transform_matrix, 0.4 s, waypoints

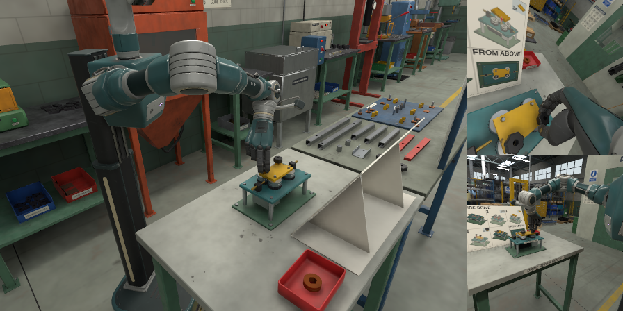R 507 -114 137, 0 1 -100, -2 -100 -1, 18, tips 11 30 123, 24 62 125, 7 64 125, -10 43 56, -22 41 51. Base. Camera 585 -860 566, -20 86 -46, 98 21 -3
matrix: 1.000 -0.023 0.002 0.507 -0.023 -1.000 0.005 -0.114 0.002 -0.005 -1.000 0.137; gripper: 0.018; thumb: 0.011 0.030 0.123; index: 0.024 0.062 0.125; middle: 0.007 0.064 0.125; ring: -0.010 0.043 0.056; little: -0.022 0.041 0.051
base: 0.000 0.000 0.000

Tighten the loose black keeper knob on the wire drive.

matrix: 1.000 -0.020 -0.001 0.506 -0.020 -1.000 0.005 -0.115 -0.001 -0.005 -1.000 0.138; gripper: 0.019; thumb: 0.011 0.028 0.124; index: 0.024 0.063 0.125; middle: 0.006 0.065 0.125; little: -0.021 0.041 0.051
